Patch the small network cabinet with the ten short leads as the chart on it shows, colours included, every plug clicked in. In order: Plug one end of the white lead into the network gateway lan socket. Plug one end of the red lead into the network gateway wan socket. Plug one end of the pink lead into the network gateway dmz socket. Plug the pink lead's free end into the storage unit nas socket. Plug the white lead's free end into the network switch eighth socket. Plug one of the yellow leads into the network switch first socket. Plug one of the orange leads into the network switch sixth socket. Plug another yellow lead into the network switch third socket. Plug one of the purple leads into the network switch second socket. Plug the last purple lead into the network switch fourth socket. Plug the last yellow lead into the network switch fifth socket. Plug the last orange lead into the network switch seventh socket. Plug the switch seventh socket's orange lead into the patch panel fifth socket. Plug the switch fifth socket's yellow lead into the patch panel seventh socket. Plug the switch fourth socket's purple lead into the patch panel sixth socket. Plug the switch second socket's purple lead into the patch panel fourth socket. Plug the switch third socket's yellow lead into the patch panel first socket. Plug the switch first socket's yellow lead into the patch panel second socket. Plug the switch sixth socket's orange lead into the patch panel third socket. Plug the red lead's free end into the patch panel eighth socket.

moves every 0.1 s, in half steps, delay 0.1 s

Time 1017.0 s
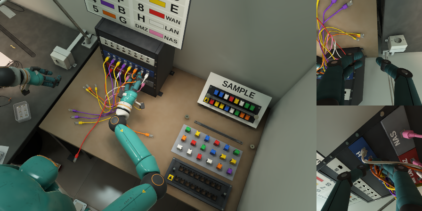C565 R493742400535492593453584525010t500496644i512514643m488533646e507732281 L400743399540577550422500563031t500524645i512477647m488477647e303692360

R513498516
hold
hold
hold
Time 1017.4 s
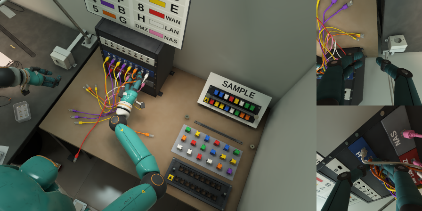C565 R493742400535492593452584525010t500497644i512514643m488533646e507732282 L400743398540577550422500563031t500524645i512477647m488477647e303692360

hold
hold
hold
hold
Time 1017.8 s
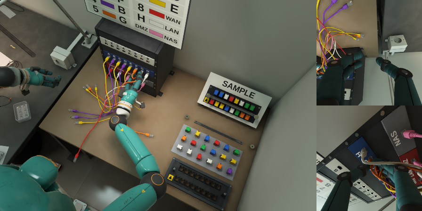C565 R493742401535492593452584525010t500497644i512514643m488533646e507732282 L400743399540577550422500563031t500524645i512477647m488477647e303692360

hold
hold
hold
hold
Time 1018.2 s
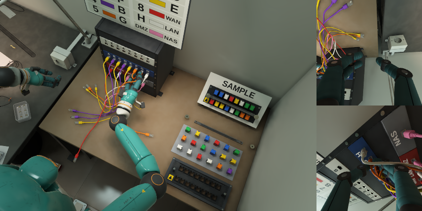C565 R493742401535492593452584525010t500497644i512514643m488533646e507732282 L400743399540577550422500563031t500524645i512477647m488477647e303692360

hold
hold
R512498514
R515498515
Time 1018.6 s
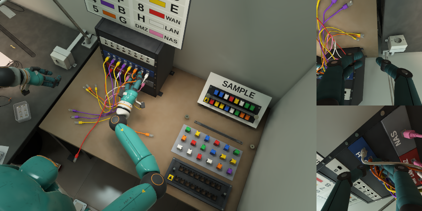C565 R493742401535492593452584525010t500497644i512514643m488533646e507732282 L400743399540577550422500563031t500524645i512477647m488477647e303692360

R516498518
R518496522
R519496524
R522496525
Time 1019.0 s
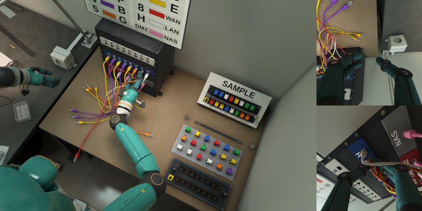C565 R493742402535493593452584525010t500497644i512515643m488533646e506731282 L400743398540577550422500563031t500524645i512477647m488477647e303692360

R524498524
R524498524
hold
R520498521
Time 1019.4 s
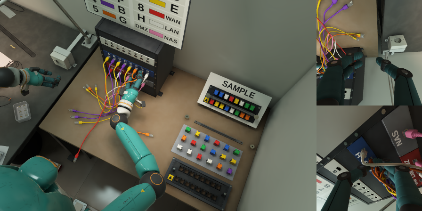C565 R493741402535493593452584524009t500497643i512515643m488533646e506731283 L400743398540576550422500563031t500524645i512477647m488477647e303692360

R512500510
R502502499
R497502495
R495502491
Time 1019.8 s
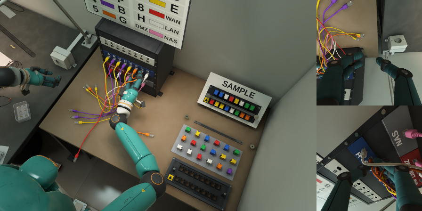C565 R493742401535492593452584525010t500497644i512515643m488533646e507732282 L401743399540577550422500563031t500524645i512477647m488477647e303692360

hold
hold
Rt500500497i500498501m500487500 L499498498
Rt500473500i500511503m500491500
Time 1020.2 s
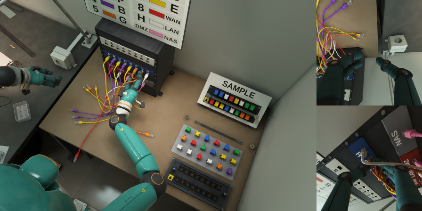C565 R493742401536492593453584526010t500496644i512515644m488531646e506732282 L401743399540577550422500563031t500524645i512477647m488477647e303692360

Rt500469500i500512503m500491500
Ri500513502m500492499
Rt500495501i500505501m500490499
Rt500505501m500489498
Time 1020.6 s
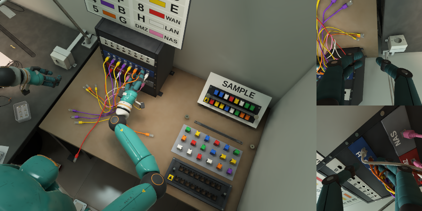C565 R493742400536492593453585525043t500468645i512527647m488529648e507732281 L401743399540577550422500563031t500524645i512477647m488477647e303692360

Rt500507501m500489498
Ri500499500m500488497
Rt500502500i500499500m500488497
Ri500498500m500487497
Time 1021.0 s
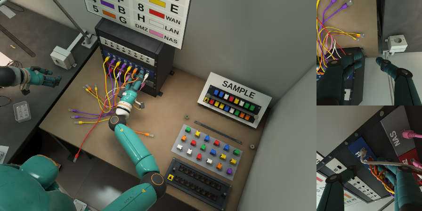C565 R493742400536492593453585525035t500475646i512526647m488527648e507732281 L401743399540577550422500563031t500524645i512477647m488477647e303692360

R501498497i500498499m500487496
Rm500486496
R499498494499500498500e506492499
R493498474492500484500m500486496
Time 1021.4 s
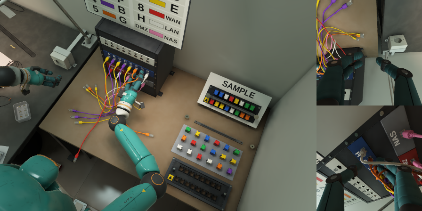C565 R492742400536492593454585525032t500475646i512523646m488526647e507732282 L401743399540577550422500563031t500524645i512477647m488477647e303692360

R486498456485500467500m500486496
R488500456478498455500m500489496
R498506470472498447500m500495498
R501506477470500443500m500496498
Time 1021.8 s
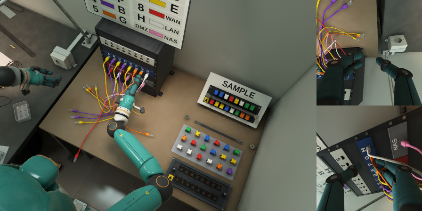C565 R491741394534495594478597514028t500475646i512523646m488518646e511728279 L401743399540577550422500563031t500524645i512477647m488477647e303692360

R503510471470500443500i500501501m500497498
R505512466468498444500m500498497e525452496
R507514458468498444500m500499497e526450493
R520520435470500448500m500501496
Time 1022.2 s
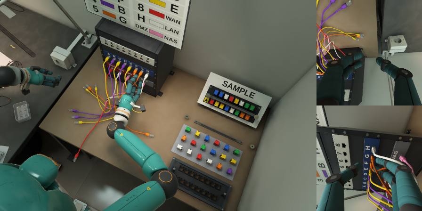C565 R490741392532500595519598494028t500475646i512524647m488517647e515719280 L400744399540577550422500563031t500524645i512477647m488477647e303692360

R529528405475502461500m500502496
R501496493501500502500t500503500i500498500m500502495 L503494492 B500500500
Rm500505496
Ri500497500m500504497
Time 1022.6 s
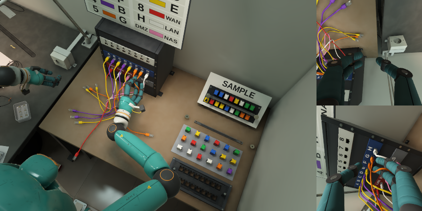C565 R490740391533499595533594490026t500476646i512523647m488517645e517715280 L400744399540577550422500563031t500524645i512477647m488477647e303692360

Rm500503499
Ri500498500
Rm500501499
hold
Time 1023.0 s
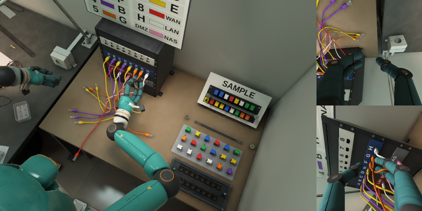C565 R490740390532500595533594489026t500478646i512521647m488521645e517715280 L400743399540577550422500563031t500524645i512477647m488477647e303692360

Ri500500499m500499500
Rm500499500
hold
Rm500499500
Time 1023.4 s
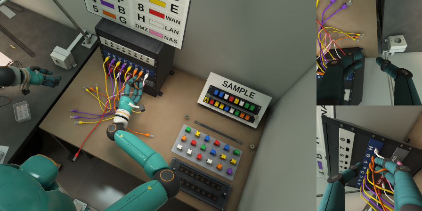C565 R490740390532500595533594489026t500478646i512520646m488521646e517715280 L400743399540577550422500563031t500524645i512477647m488477647e303692360

R503504496i500501500
hold
Rm500499501
Ri500501501
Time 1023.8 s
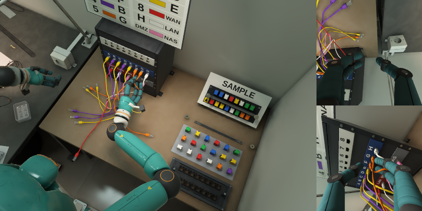C565 R490740390532500595533594489026t500478646i512520646m488521647e517715280 L400743399540577550422500563031t500524645i512477647m488477647e303692360

Rm500499500
Ri500501501
hold
Ri500501500
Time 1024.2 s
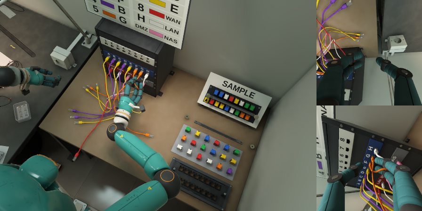C565 R490740389532500595533594489026t500478646i512521647m488521647e517715280 L400743399540577550422500563031t500524645i512477647m488477647e303692360

Rm500500499
hold
Ri500502500
hold
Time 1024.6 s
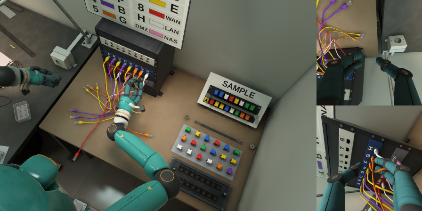C565 R490740389532500595533594489026t500478646i512521647m488521647e517715280 L400743399540577550422500563031t500524645i512477647m488477647e303692360

hold
Rm500499499
hold
hold
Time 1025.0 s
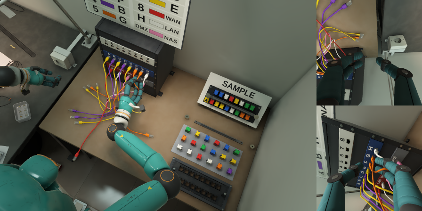C565 R490740389532500595533594489026t500478646i512521646m488521647e517715280 L400743399540577550422500563031t500524645i512477647m488477647e303692360

hold
Rm500500499
Rt500498500i500503501m500502499
R501502497t500489500i500513500m500512499
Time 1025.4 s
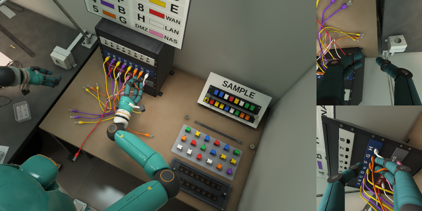C565 R490740389532500595533594489027t500478646i512522647m488521647e517715280 L400743399540577550422500563031t500524645i512477647m488477647e303692360

R500500500t500481500i500524499m500523498
R500500500t500475500i500535498m500533497
R501502497t500473500i500542495m500540495
R502500499t500474500i500546492m500544493
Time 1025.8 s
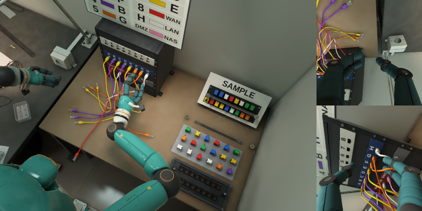C565 R490739390532500595533594489072t500456646i512545646m488545645e517715281 L400743399540577550422500563031t500524645i512477647m488477647e303692360

Rt500481499i500538490m500536492
R499498503i500507500m500524493
R499498503i500488505m500512496
R499498503i500482507m500504499
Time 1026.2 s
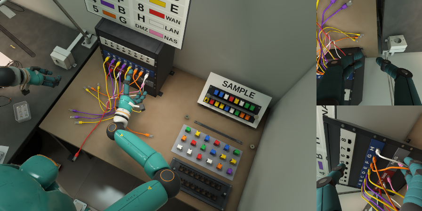C565 R490739390532500595533594489126t500434646i512578642m488583640e517714281 L400743399540577550422500563031t500524645i512477647m488477647e303692360

R501498502m500498501
R501496502i500493502m500495502
R499494503i500495502m500493503
Ri500496502m500491504
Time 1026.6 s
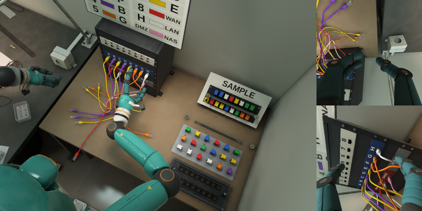C565 R490738390532501595532594489123t500433645i512566646m488579642e517714281 L400743399540577550422500563031t500524645i512477647m488477647e303692360

R498496501m500490504
Ri500497501m500490504
Rm500491503
Rm500492502
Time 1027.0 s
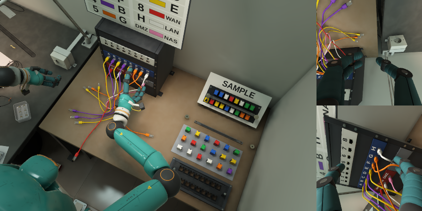C565 R490738390532500595532594489116t500433645i512564647m488569646e517714281 L400743399540577550422500563031t500524645i512477647m488477647e303692360

Ri500499500m500493501
Ri500501499m500495501
hold
Ri500502499
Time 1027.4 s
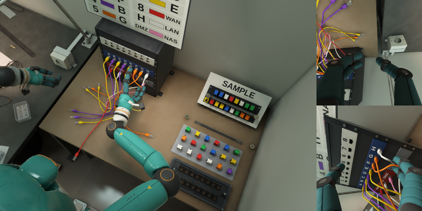C565 R490738391532500595532594489113t500433645i512564647m488563647e517714281 L400743399540577550422500563031t500524645i512477647m488477647e303692360

Rm500499500
Ri500501500
Rm500501500
Rm500502500
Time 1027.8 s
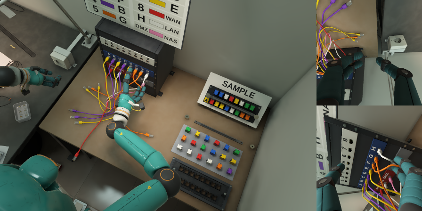C565 R490737391532500595532594489114t500433645i512566646m488563647e517714281 L400743399540577550422500563031t500524645i512477647m488477647e303692360

hold
R497502495m500502499
R495502487
R497504481
